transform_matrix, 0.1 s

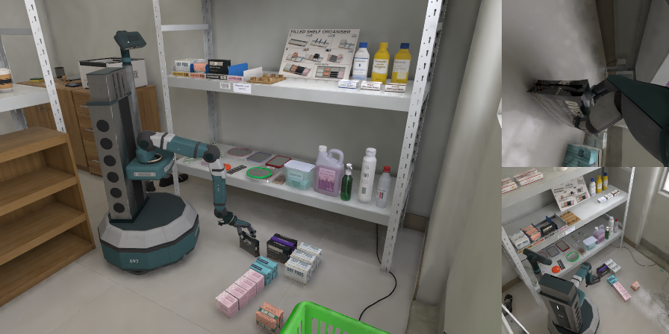R 587 -40 83, 36 -48 -80, 81 58 1, 27, tips 15 27 123, 21 67 125, 4 70 124. Base. Camera 683 -1653 1253, -4 92 -40, 100 4 -1
matrix: -0.460 0.811 0.361 0.587 0.652 0.584 -0.484 -0.040 -0.604 0.013 -0.797 0.083; gripper: 0.027; thumb: 0.015 0.027 0.123; index: 0.021 0.067 0.125; middle: 0.004 0.070 0.124
base: 0.000 0.000 0.000

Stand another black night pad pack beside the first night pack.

matrix: -0.371 0.913 0.170 0.591 0.839 0.408 -0.361 -0.039 -0.399 0.009 -0.917 0.084; gripper: 0.011; thumb: 0.015 0.029 0.123; index: 0.021 0.064 0.125; middle: 0.004 0.068 0.125
